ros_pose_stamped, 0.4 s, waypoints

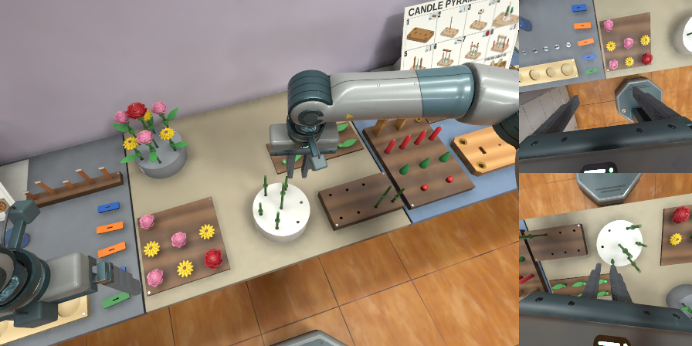R 612 -83 161, 3 -2 -100, 26 96 -1, 22. L 442 355 244, 0 0 -100, 0 -100 0, 128. Base. Camera 298 90 793, 47 -12 -88, -29 -96 -2
right_pose: {position: {x: 0.6115, y: -0.0829, z: 0.1615}, orientation: {x: 0.133, y: 0.991, z: -0.007, w: 0.018}}
right_gripper: {position: 0.0216}
left_pose: {position: {x: 0.4423, y: 0.3551, z: 0.2442}, orientation: {x: 1.000, y: 0.001, z: -0.001, w: 0.001}}
left_gripper: {position: 0.1280}
base: {forward: 0.0000, left: 0.0000, turn_left: 0.000}

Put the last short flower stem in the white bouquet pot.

right_pose: {position: {x: 0.5494, y: -0.2333, z: 0.1901}, orientation: {x: 0.116, y: 0.993, z: -0.004, w: 0.006}}
left_pose: {position: {x: 0.4423, y: 0.3542, z: 0.2446}, orientation: {x: 1.000, y: 0.000, z: -0.001, w: 0.001}}
